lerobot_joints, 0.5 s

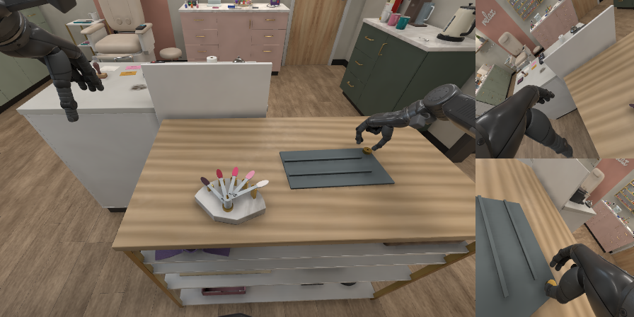R joints 95 58 -108 41 136 -60 -62, 574 -530 63, -1 1 -100, 84 54 0, 34, tips 15 22 124, 24 71 125, 6 71 125, -10 40 66, -22 39 60. L joints 107 51 -70 102 -103 96 -132, 500 237 319, 0 0 -100, -100 0 0, 96, tips 15 12 123, 21 -106 124, 4 -106 125, -13 -107 122, -28 -104 102. Torso joints 284. Camera 99 -12 517, 71 -9 -70, -13 -99 1
{"right_j1.pos": 94.9, "right_j2.pos": 57.9, "right_j3.pos": -107.5, "right_j4.pos": 41.4, "right_j5.pos": 135.5, "right_j6.pos": -59.7, "right_j7.pos": -61.5, "right_grip.pos": 36, "right_thumb_x.pos": 15.1, "right_thumb_y.pos": 22.0, "right_thumb_z.pos": 124.2, "right_index_x.pos": 23.8, "right_index_y.pos": 71.4, "right_index_z.pos": 125.2, "right_middle_x.pos": 6.2, "right_middle_y.pos": 71.5, "right_middle_z.pos": 125.2, "right_ring_x.pos": -10.0, "right_ring_y.pos": 39.9, "right_ring_z.pos": 66.0, "right_little_x.pos": -21.7, "right_little_y.pos": 38.8, "right_little_z.pos": 59.8, "left_j1.pos": 107.4, "left_j2.pos": 50.7, "left_j3.pos": -69.6, "left_j4.pos": 102.0, "left_j5.pos": -103.1, "left_j6.pos": 95.6, "left_j7.pos": -131.8, "left_grip.pos": 100, "left_thumb_x.pos": 15.1, "left_thumb_y.pos": 12.0, "left_thumb_z.pos": 123.1, "left_index_x.pos": 21.1, "left_index_y.pos": -105.6, "left_index_z.pos": 124.2, "left_middle_x.pos": 4.0, "left_middle_y.pos": -106.2, "left_middle_z.pos": 125.3, "left_ring_x.pos": -12.5, "left_ring_y.pos": -106.9, "left_ring_z.pos": 121.5, "left_little_x.pos": -28.1, "left_little_y.pos": -104.4, "left_little_z.pos": 102.2, "t1.pos": 283.8}

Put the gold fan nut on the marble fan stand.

{"right_j1.pos": 88.6, "right_j2.pos": 49.7, "right_j3.pos": -103.1, "right_j4.pos": 21.0, "right_j5.pos": 139.6, "right_j6.pos": -66.8, "right_j7.pos": -71.5, "right_grip.pos": 36, "right_thumb_x.pos": 15.3, "right_thumb_y.pos": 22.1, "right_thumb_z.pos": 124.2, "right_index_x.pos": 23.8, "right_index_y.pos": 72.0, "right_index_z.pos": 125.3, "right_middle_x.pos": 5.8, "right_middle_y.pos": 71.6, "right_middle_z.pos": 125.2, "right_ring_x.pos": -10.0, "right_ring_y.pos": 39.8, "right_ring_z.pos": 66.0, "right_little_x.pos": -21.4, "right_little_y.pos": 38.9, "right_little_z.pos": 59.1, "left_j1.pos": 107.4, "left_j2.pos": 50.7, "left_j3.pos": -69.5, "left_j4.pos": 102.1, "left_j5.pos": -103.0, "left_j6.pos": 95.7, "left_j7.pos": -131.8, "left_grip.pos": 100, "left_thumb_x.pos": 15.1, "left_thumb_y.pos": 12.0, "left_thumb_z.pos": 123.1, "left_index_x.pos": 21.1, "left_index_y.pos": -105.6, "left_index_z.pos": 124.2, "left_middle_x.pos": 4.0, "left_middle_y.pos": -106.2, "left_middle_z.pos": 125.3, "left_ring_x.pos": -12.5, "left_ring_y.pos": -106.9, "left_ring_z.pos": 121.5, "left_little_x.pos": -28.1, "left_little_y.pos": -104.4, "left_little_z.pos": 102.2, "t1.pos": 283.7}
